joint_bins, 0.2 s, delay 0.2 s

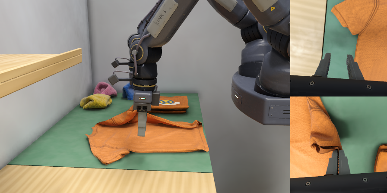R joints -28 63 -24 82 3 43 12, 534 -74 878, 0 0 -100, 2 -100 0, 2. L joints 17 43 11 104 -50 36 34, 473 261 882, 7 1 -100, 6 -100 0, 34. Torso joints 586. Base. Camera 355 1081 1192, 13 -96 -25, -99 -12 -2

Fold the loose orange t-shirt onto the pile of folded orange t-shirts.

135 130 125 129 132 123 132 2 128 128 128 128 128 128 128 78 128 128 128 128
